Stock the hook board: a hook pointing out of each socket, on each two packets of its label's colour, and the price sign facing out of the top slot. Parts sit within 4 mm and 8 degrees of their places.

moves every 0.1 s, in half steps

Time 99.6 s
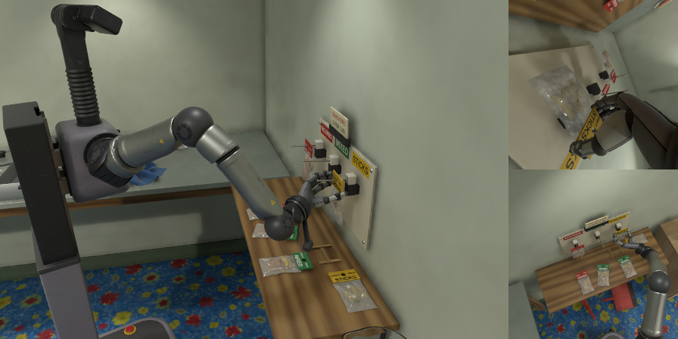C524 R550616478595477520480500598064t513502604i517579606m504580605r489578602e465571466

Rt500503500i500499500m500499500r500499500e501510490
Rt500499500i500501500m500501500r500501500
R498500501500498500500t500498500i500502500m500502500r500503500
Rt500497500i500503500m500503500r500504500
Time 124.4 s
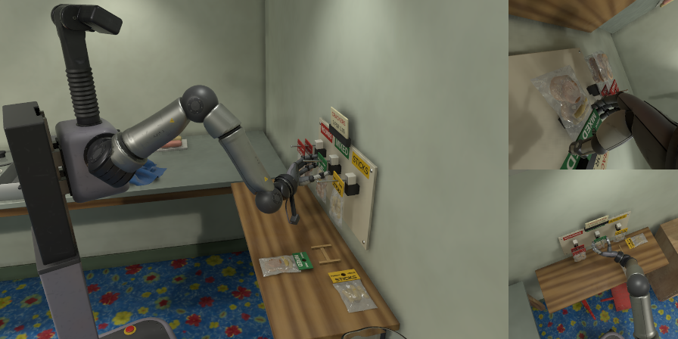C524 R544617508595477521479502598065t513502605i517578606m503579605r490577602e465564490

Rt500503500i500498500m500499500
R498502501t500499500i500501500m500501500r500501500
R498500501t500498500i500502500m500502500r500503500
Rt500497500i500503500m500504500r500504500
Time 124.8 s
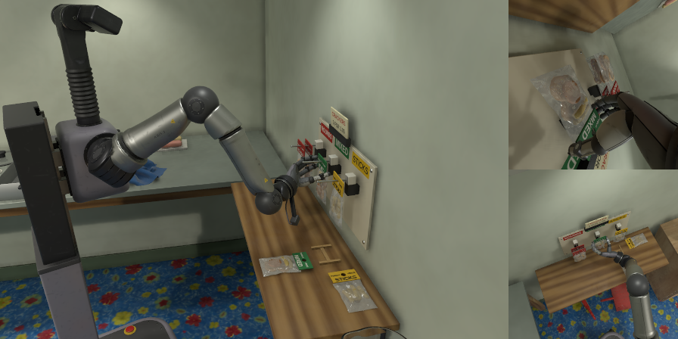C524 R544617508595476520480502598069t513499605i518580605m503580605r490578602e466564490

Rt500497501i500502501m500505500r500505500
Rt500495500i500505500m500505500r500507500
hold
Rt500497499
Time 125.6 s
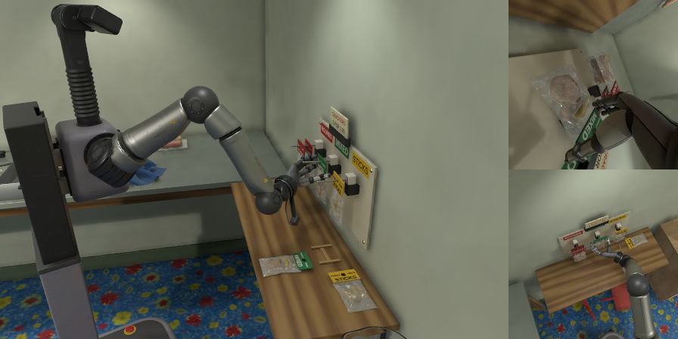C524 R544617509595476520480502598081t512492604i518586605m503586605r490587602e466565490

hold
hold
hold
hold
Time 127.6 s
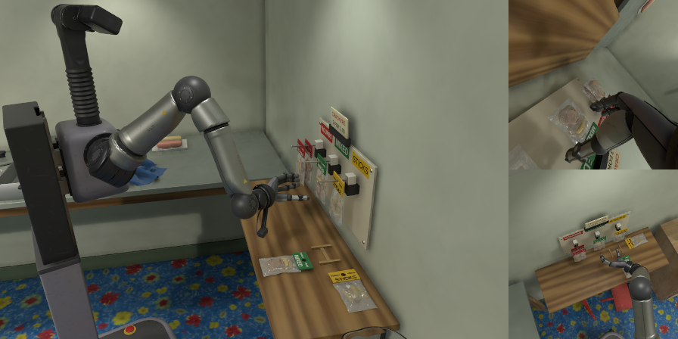C524 R529629498597513520480501598079t513494604i518584606m503585605r489586602e461558490

R492534464491502552500
R492534464491502552500
R492534464491502552500
R494534465491500552500
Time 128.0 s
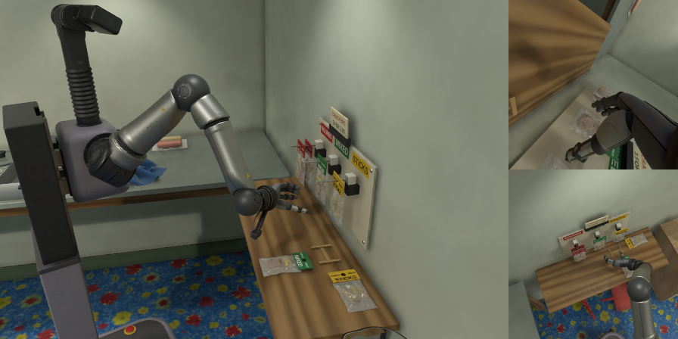C524 R528636492590540518480500598079t513494604i518584606m503585605r489586602e461558492

R494534465491500552500
R494534463489502551500
R494536463489502551500
R494536465489502551500
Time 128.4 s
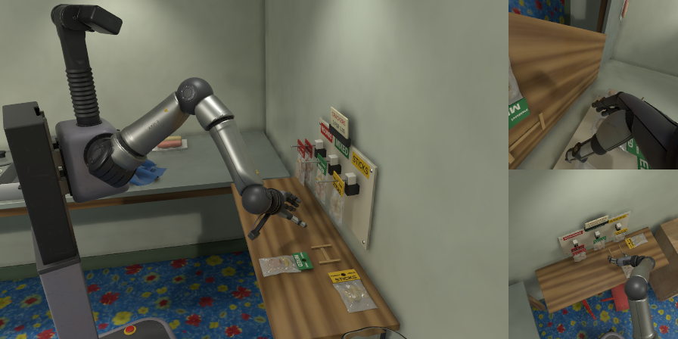C524 R527642487577561516480499598079t513494604i518584606m503585605r489586602e463560493

R495536465492502550500
R495536465492502550500
R496538463491502552500
R496538463491502552500i500501500
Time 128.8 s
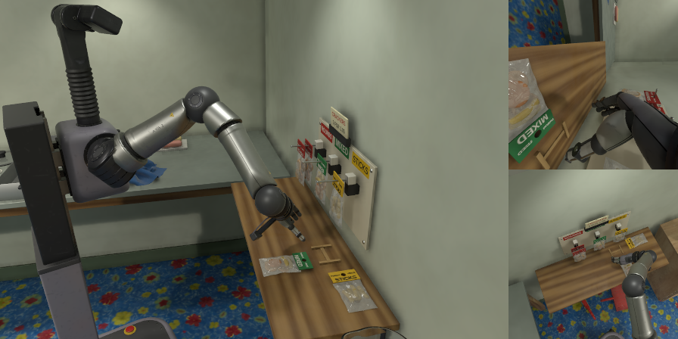C524 R526648481558580512481499598079t513494604i518584606m503585605r489586602e467566494

R496538463491502552500
R495536465492502550500
R495534467492500548500
R496530472493500540500
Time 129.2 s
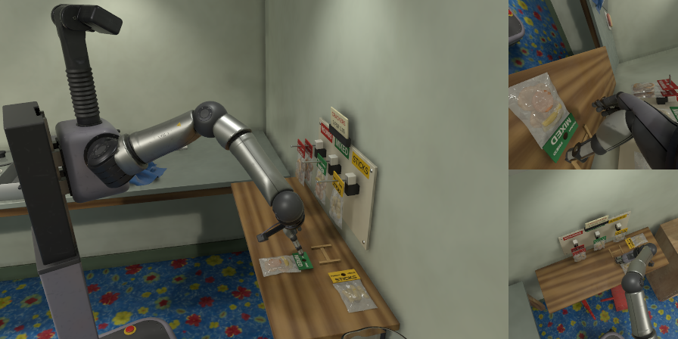C524 R524655475531595507482498598079t513494604i518585606m503585605r489586602e471576491

R496524478493500531500
hold
R497506495497500510500
hold
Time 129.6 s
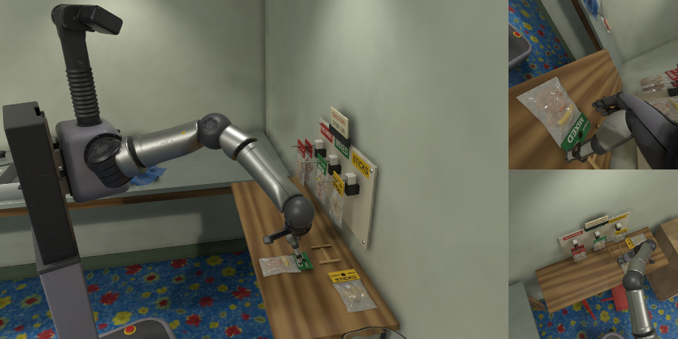C524 R524659472517598504483499598079t513494604i518585606m503585605r489586602e474581489

hold
hold
hold
R501514502
R504528501
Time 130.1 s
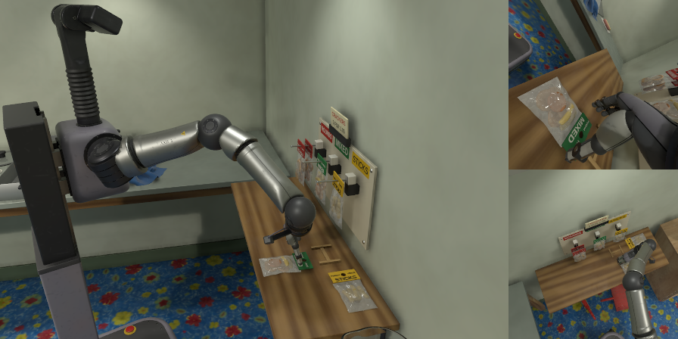C524 R524659472517598504482499598079t513494604i518585606m503585605r489586602e474582489

R506538502
R506536502
R503532503
R503528503
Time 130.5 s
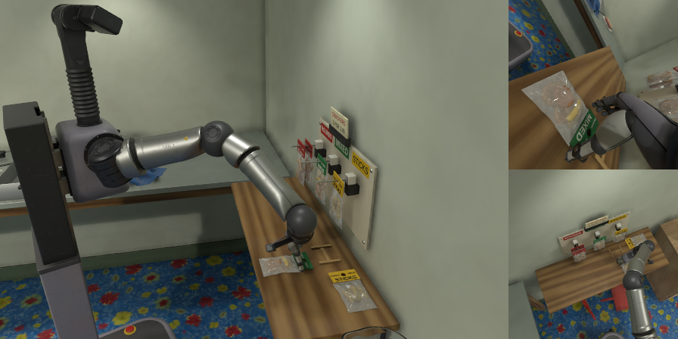C524 R525665472517599504482499598079t513494604i518585606m503585605r489586602e475586488

hold
hold
hold
R498500501t500506501i500498500m500496500r500496500
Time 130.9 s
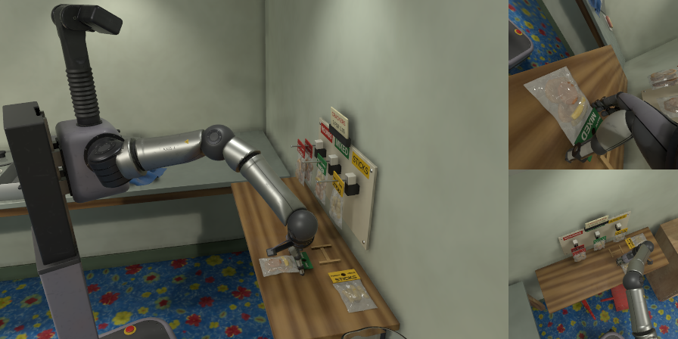C524 R525668472517598504483499598079t513494604i518585606m503585605r489586602e475588488

Rt500507501i500491500m500495500
Rt500506500i500494500m500495500r500496500
Rt500504500m500495500r500495500
Rt500501500i500501500m500499500r500494500
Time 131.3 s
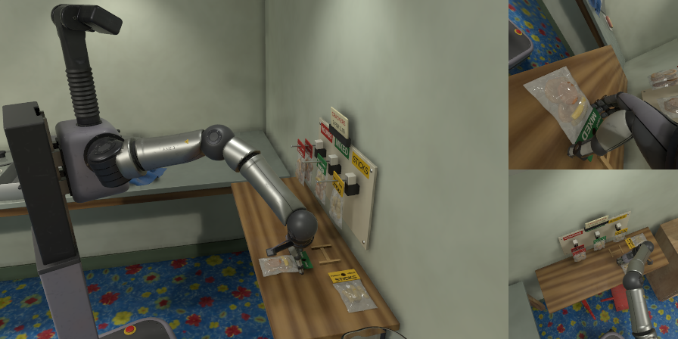C524 R525668472517598504483499598070t513498604i518580605m503581605r489581602e475588488

Rt500505501i500497500
Rt500510501i500495501m500499500r500499500
Rt500512501i500494501m500497500r500498500
hold
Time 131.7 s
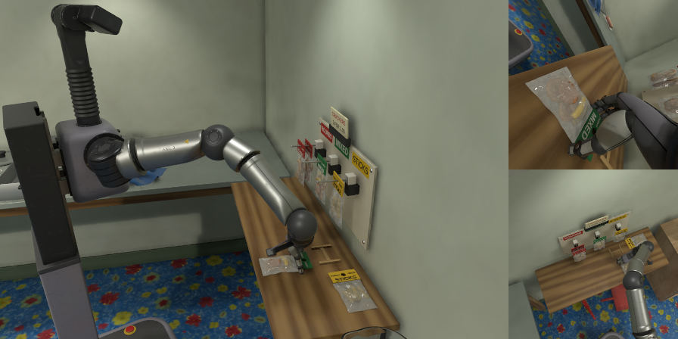C524 R525668472517598504483499598067t513500605i517579606m503580605r489579602e475588488

Rt500511501i500493501m500496500
Rr501497500
hold
hold
R494476500
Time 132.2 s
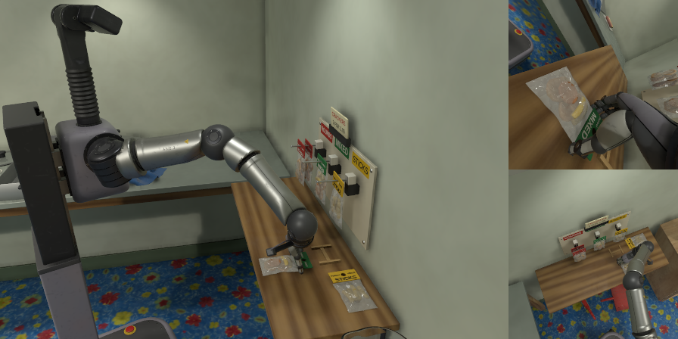C524 R525668472517598504482499598066t513501605i517579606m503579605r490578602e475588488

R489452501501500496500
R486428513504500487500
R485418525506500473500
R486420533507500460500
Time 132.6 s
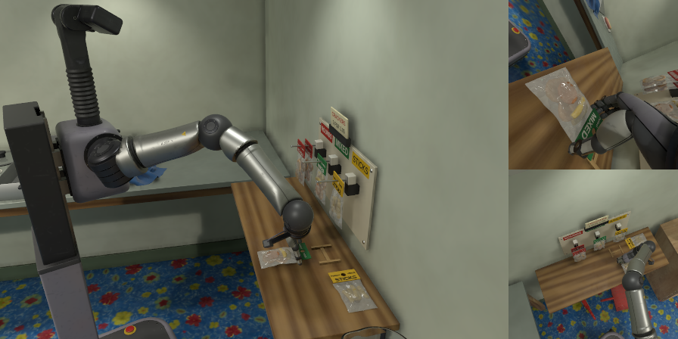C524 R524661473520598505482498598065t513501605i518578606m503579605r490578602e473580490

R487426538507500454500
R489434538508502450500
R489438538508502450500e455422512
R487444538508500450500
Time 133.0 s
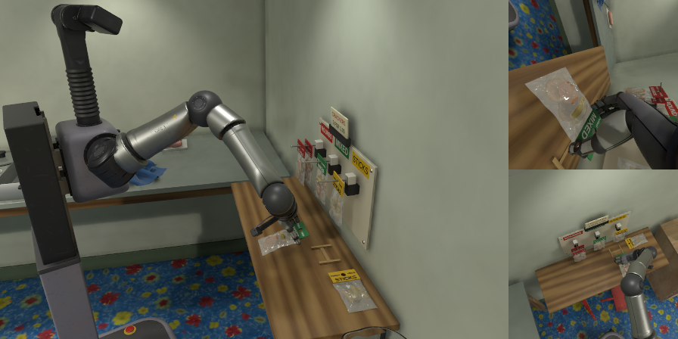C524 R523650479543590509483498598065t513501605i518578606m503579605r490578602e467567495

R487448538508500450500
R487452536508500450500
R489454536508500450500
R490456535508500450500i500495500r499497500
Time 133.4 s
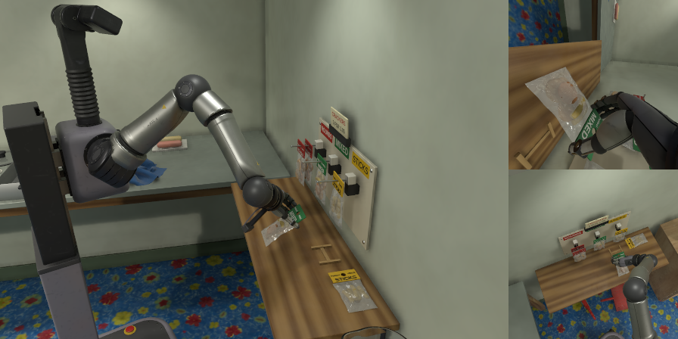C524 R522640485568572513482499598065t513501605i518578606m503579605r490578602e460558495

R490458535508500450500
R492462533509500448500
R492464535509500448500
R494464534509500448500
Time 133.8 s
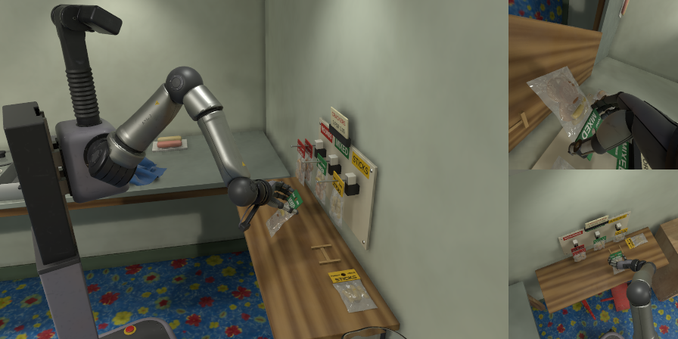C524 R522633490585550516482499598065t513501605i518578606m503579605r489578602e456553493

R496462534509500448500
R498462535508500450500
R502462536509500448500r501496501
R505460539508500450500
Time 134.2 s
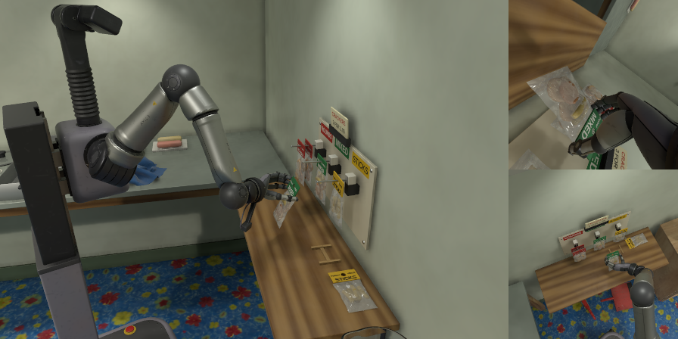C524 R522627496595525518482499598065t513501605i518578606m503579605r489577602e455552491

R507458540507500448500
R511454541506500450500r500498500
R514454539506500452500
R519460535505500462500
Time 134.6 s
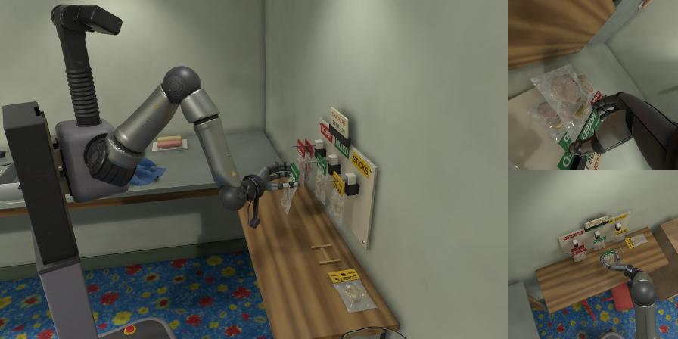C524 R524619502598497518482500598065t513501605i518578606m503579605r489576603e456553489

R523468529505500470500
R517480520
hold
R503494505
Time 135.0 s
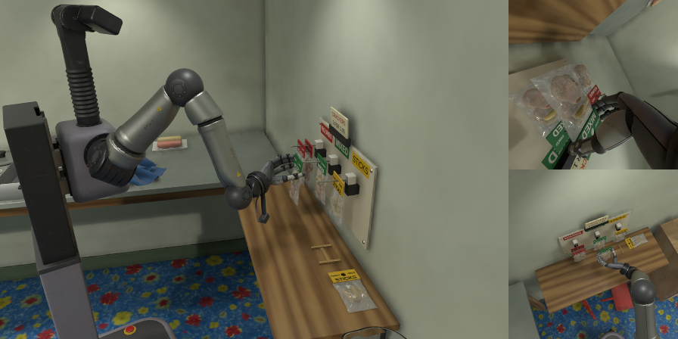C524 R527615505597485518482500598065t513501605i518578606m503579605r489576602e457554489

hold
hold
hold
R502500501501500490500
R508500502501500482500
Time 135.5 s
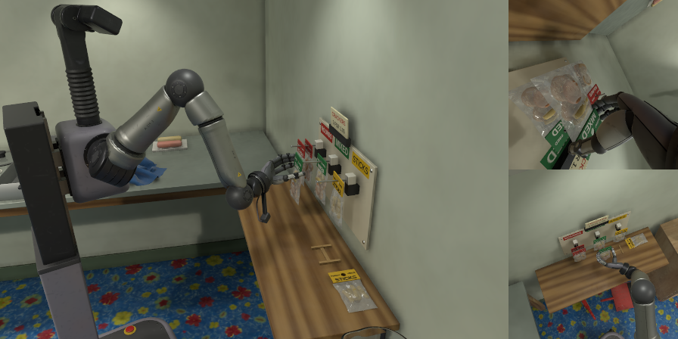C524 R527615505597482518482501598065t513501605i518578606m503579605r489576602e457554489

R513502504502500478500
R522502504501500482500
R529502506501500488500
R537502509
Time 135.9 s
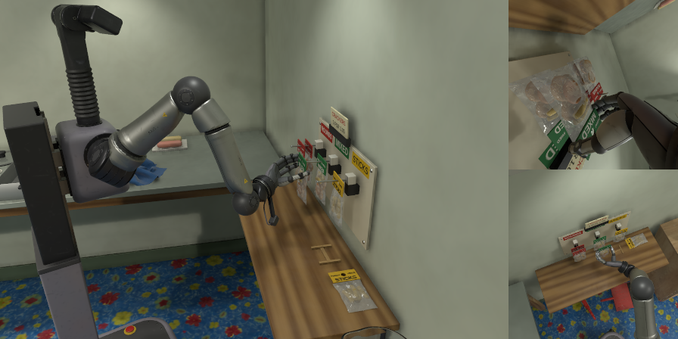C524 R531615506595473518482501598065t513501605i518578606m503579605r489576602e461558488

R543502510
R545502511
R535502508
hold
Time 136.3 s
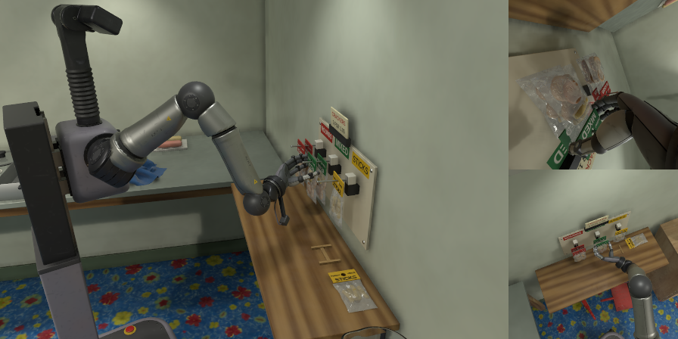C524 R538616507594472518482501598065t513501605i518578606m503579605r489576602e463561488

hold
hold
hold
R498500501
R498502501
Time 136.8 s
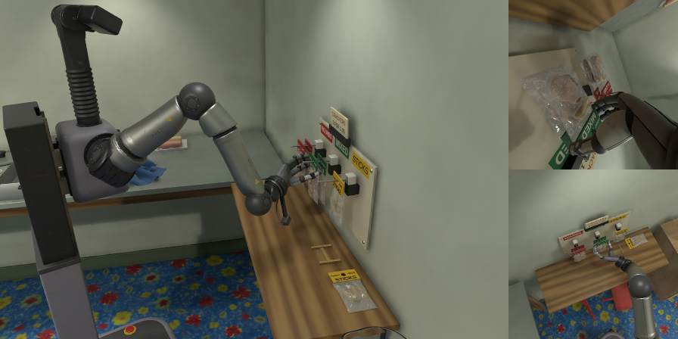C524 R538616507595473518482501598065t513501605i518578606m503579605r489576602e464562488

R498504501
Rt499507500i500496500
R499502502t500502500i500499500m500499500
Rt500499500i500501500m500501500r500501500
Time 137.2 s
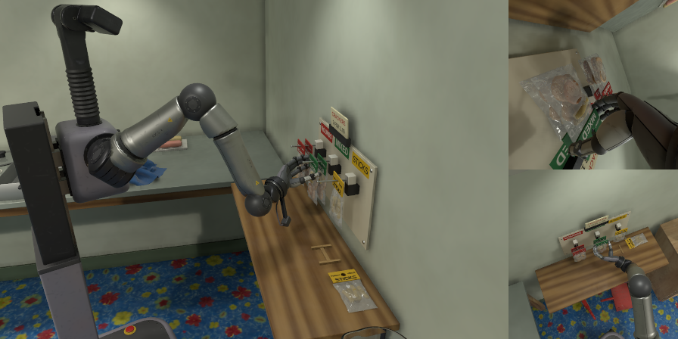C524 R538617508595473518482501598066t513500605i518579605m503579605r489576602e464562488

Rt500498500i500502500m500502500r500503500
Rt500497500i500503500m500504500r500504500
Rt500497500i500504500m500505500r500505500
Rt500495500i500505500m500505500r500508500
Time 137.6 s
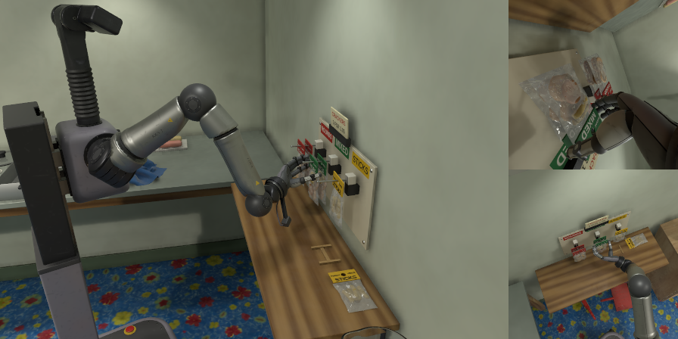C524 R538617508595473518482501598075t513496605i518583605m503584605r489581603e464563489

Ri500504500
hold
Rt500499500
hold
